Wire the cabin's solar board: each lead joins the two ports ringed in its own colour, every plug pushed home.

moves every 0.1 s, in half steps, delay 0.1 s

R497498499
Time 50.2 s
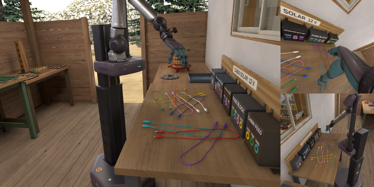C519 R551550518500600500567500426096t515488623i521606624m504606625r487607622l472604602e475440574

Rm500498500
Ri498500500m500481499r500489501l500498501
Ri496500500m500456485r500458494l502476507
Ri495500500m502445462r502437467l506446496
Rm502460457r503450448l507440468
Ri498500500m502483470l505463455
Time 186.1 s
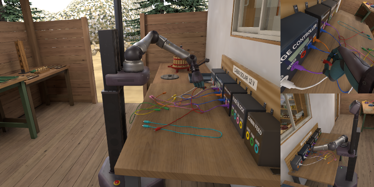C519 R612613591535594502482509402001t519535606i519557608m506545562r490543555l478542551e526521652

Rt501508496i501492496
Rt501507497i500493497
hold
hold
hold
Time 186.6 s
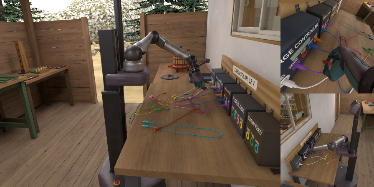C519 R613613591535594503483509402002t519534606i518557608m506545562r490543555l478542551e527521651

hold
R498498497
hold
hold
R498498497
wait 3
R519498493501500502500
R542500489500500504500
R566502481501500506500
R576508480502498508500
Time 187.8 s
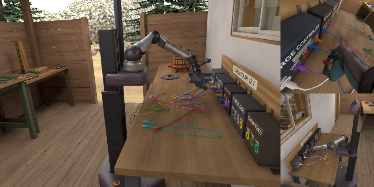C519 R615613590534594503483509402002t519534606i518557608m506545562r490543555l478542551e529522650

R569518482
R553526487
R533522492
R520512495500500500500
R514504496
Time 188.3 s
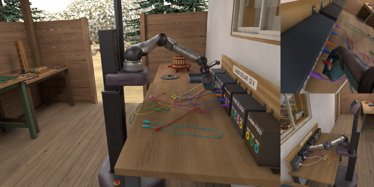C519 R628617587531595504483510402002t519534606i518557608m506545562r490543555l478542551e541527644

R514500496
R512498497
hold
Rt501509496i502491495
Rt502510495i502490494
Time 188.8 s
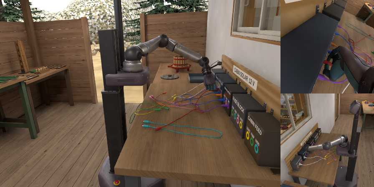C519 R631618586531595504483509402002t518534606i518558608m506545562r490543555l478542551e543528642

Rt502512494i502489493
Rt503513493i503487492
R504498500t503520488i504481487m500500501r500500501
R509498499t505526482i506477482
R513498499
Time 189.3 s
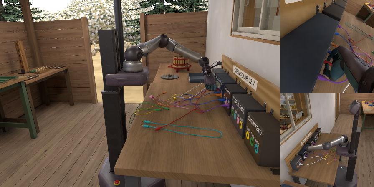C519 R631618586531595504483510402001t517535606i518557608m506545563r490543556l478542551e543528642

R519496500t505526482i506476482
R522496501m500500499r500500499
R522496501
R517496501
hold
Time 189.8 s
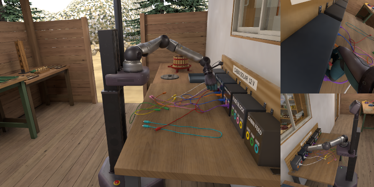C519 R633618586530595504482509402000t517536605i518558608m506545563r490543556l478542551e545529641

hold
hold
R507496500t502514492i503486492
R499498498t501500500i500499500
Rt500498500i500502500
Rt500496500i499503500
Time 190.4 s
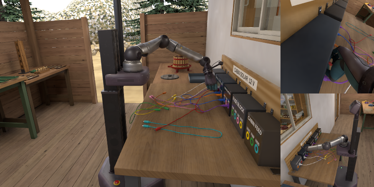C519 R633618586531595504483509402002t516535606i518559608m506545562r490543556l478542551e545529641

Rt501496500i500503499
R495496499i500502500
R481480500t500499500i500502500
R466462497500504500500
R439454476500518500500i500502500m500499502r500499502l500499501
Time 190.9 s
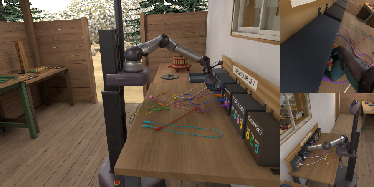C519 R632616587531595504483510402007t517531606i518562608m506545562r490543556l478542551e544528642

R416460450497536499500m500499506r500498504l500498504
R398476419497554499500t501500501m500500507r500499503l501497504
R388490399497566499500m500500506r500499506l501499505e498506504
R385500387497572499500i500499500m500500506
R385504382497576502500r500499504l500500503
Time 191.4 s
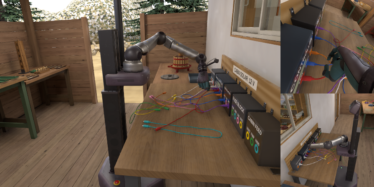C519 R614611573531595493454509412007t518531606i518564608m506544570r490541562l479539556e539523644

R385504382497576502500r500500502
R385504382497576502500r500500502l500500502
R384504381497576502500m500500501r500500502
R384504381497576502500l501500501
R386504380498578504500t500499500e569522433
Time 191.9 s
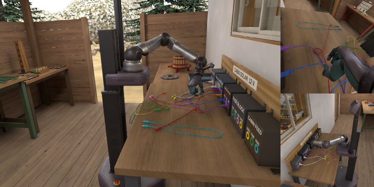C519 R590612549521595476415506448007t518531607i518563608m506544574r490540566l478539559e546525639

R387506381498578504500
R387506381498576504500
R387506381498576504500
R386504380499576503500
R385504378499576503500
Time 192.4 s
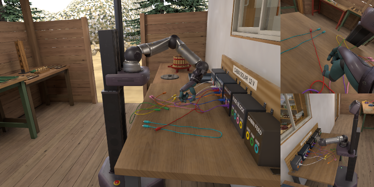C519 R566613524503594467400504501008t518531607i518563608m506544574r490540566l479539559e561529621

R386504377499576503500e565526340
R386506377499576503500e554534325
R386506377500576504500
R387506379500574504500
R389514382500572504500
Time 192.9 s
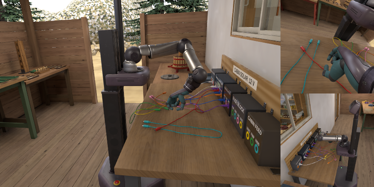C519 R542614499484594471415501553008t518531607i518563608m506544574r490540566l479539559e574535588

R397524391499566503500
R419542416501552502500
R446552446500534500500
R473542474e488534444
Re493520481
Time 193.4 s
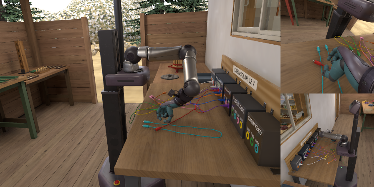C519 R525621481472594481442499581008t518531607i518563608m506544574r490540566l479539559e572542552

R496506498
hold
hold
R498500501
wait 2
R499500503
hold
R499500503
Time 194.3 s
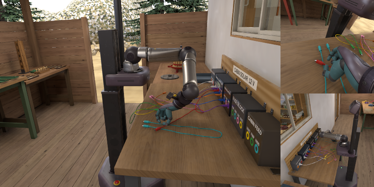C519 R524623480472594480443500582008t518531607i518563608m506544574r490540566l479539559e571544550

hold
hold
R482506490t500498500i500503500
R468514477
R455522468500498500500
R455528468
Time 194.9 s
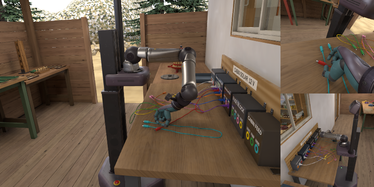C519 R521625479472594480442500582010t518529606i518565608m506544574r490540566l479539559e571545548

R469530479
R489528493
R506520506
R515514514
R514508512i499500500
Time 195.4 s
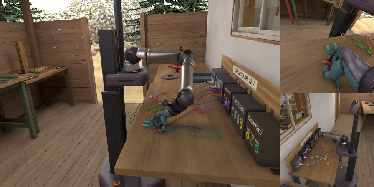C519 R517630476472594480442500581011t518529606i518566608m507544573r490540566l479539559e569549543

Ri499499500
hold
Rt498499500
hold
Rt498499501
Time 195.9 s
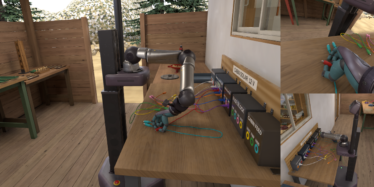C519 R519630477472594480442500581011t518529606i518565607m506544574r490540566l479539559e570549545

Rt498499501
hold
hold
Rt499503501i500496501
Rt499504501
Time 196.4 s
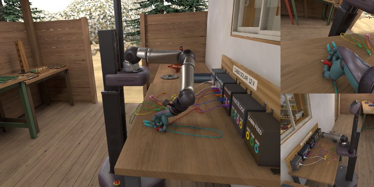C519 R519630477472594480442500581010t518529606i518565607m506544574r490540566l479539559e570549545

Ri500495500
Rt500503500i501495500
Ri501495500
Rt499502500i500495500
Rt499497500i500497500
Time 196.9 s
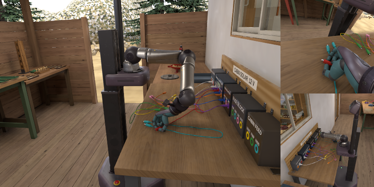C519 R519630477472594480442500581004t518533606i518560608m507544574r490540566l479539559e570548545

Rt500504498i501495497m500500499r500500499l500500499
Rt501510495i502489494m500500497r500500497l500500497
Rt501515493i503485492
R500502500m500500497r500500497l501500497
R500482500t501513494m500500497r500500497
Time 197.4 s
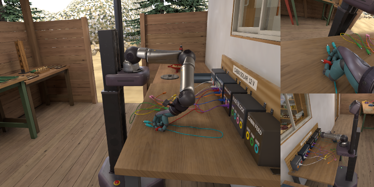C519 R519630477472594480442499581001t518535605i518558607m507544572r490540563l479539557e570549545

R501456502499498498500m500500497l501501498e506480513
R507426512499494498500t502514493i503486492m500500497r500500497l500501498
R513404529499488498500t501511495i502489494m500500497l500500498
R531402559497476499500t500506497i501493497m500500497r500501497l500500498
R547408591497464499500m500500497r500501497l500501498
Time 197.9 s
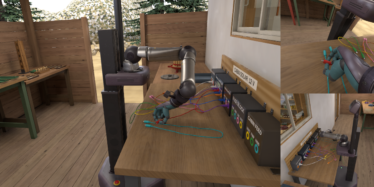C519 R521619479474594479438500579001t518535606i518558608m507544567r490540559l479540553e571543549

R562420615496454498500t501508496i502491495m500500497e517440688
R568428629498450497500t501510495i502490494m500501498r500501498l500501499
R570432635498446497500t501509496i502490495m500501498l500501499
R571434637498446497500t501510495i502490495r499501499
R571434637498444497500t501511494i502489494r499502499
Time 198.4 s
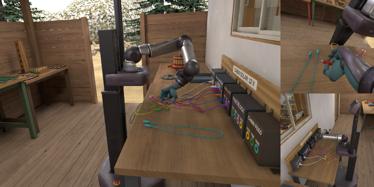C519 R535602503485594469416504554002t517535606i518558608m507545563r490542556l478542551e574529585

R573436636498446497500t502513493i503488492
R573440636500444496500t502514493i503486492e393452676
R573446636500444496500t502515492i503486491
R574454638500442496500i503486492
R575460640500442496500
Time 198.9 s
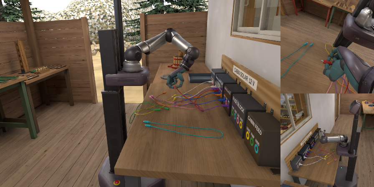C519 R551590531501594465402507516001t517535606i519557607m507545562r490543556l478542551e556517625

R577470640501442495500
R577480640501442495500
R580490641501440495500
R578498642502440496500t502511494i502489494
R578508642504440495500t501506497i501493497e407504547
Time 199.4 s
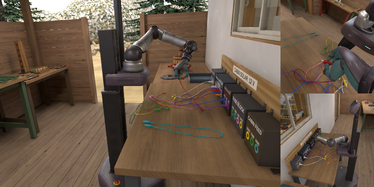C519 R568585560518593469404510475001t517535606i518557608m507545562r490543556l478542551e529512647

R577518640504440495500
R578528637504440495500
R578536637504440495500
R577544636504442495500t501508497i502492496
R576550634504442495500
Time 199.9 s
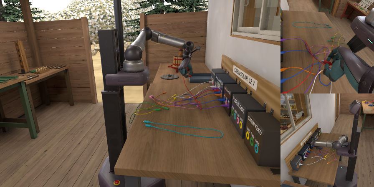C519 R586590590532593482423514437002t518534606i518558608m507545562r490543556l478542551e513514654

R575554632504444495500t501509496i502491495e483532515
R575556632507444496500t501511495i501490494e492538514
R577556631507444496500t502513494i501488493
R577556629505444497500t502514492i502487492
R578558621506446499500t503515491i503486491
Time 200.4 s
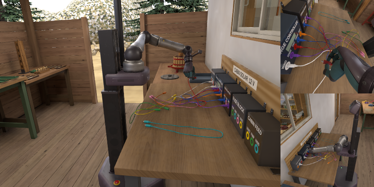C519 R603601618538592499455518413001t517535606i518557608m507545562r490543556l478542551e510521658

R580556610506450499500
R576550580506462499500
R569542549503474498500t503515492
R548528522
R526514508
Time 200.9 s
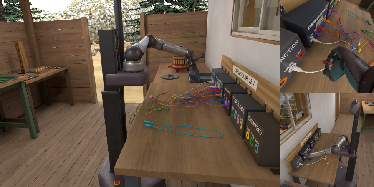C519 R619612637537592512481520404001t517535606i519557608m507545562r490543556l478542551e518528657

R510502501502498499500t503511494i502489494
Rt503506497i501494497
R499498498
hold
hold
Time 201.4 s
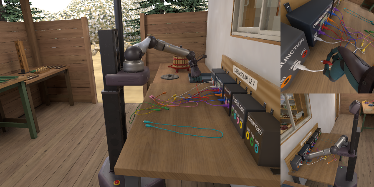C519 R621613638537592513483521404002t518534606i520558608m507545562r490543556l478542551e521530656

hold
hold
R498496497
hold
R498496497
hold
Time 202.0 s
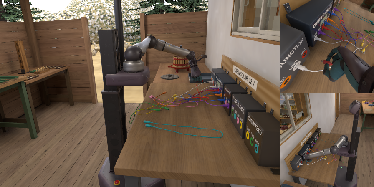C519 R621613637537592513483521404002t518534606i519558608m507545562r490543556l478542551e521530656

hold
R519498493499506498500
R543500490499510498500
R566504486499516498500e568542473
R575510485501518497500
R566520486501514497500
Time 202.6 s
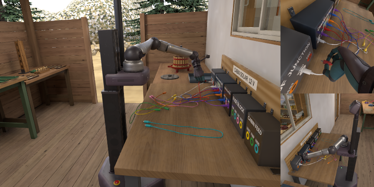C519 R628613636538592510477520405002t518534606i519558608m507545562r490543556l478542551e527533654

R551528488501508497500
R533522492
R522512494
R517504497
R514500496
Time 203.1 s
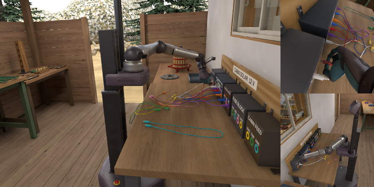C519 R638618634540591509473521406002t518534606i519558608m507545562r490543556l478542551e537540648

R510498497
hold
R503498498t503509496i501492496
Rt503510495i501490495
Rt503512494i501489494
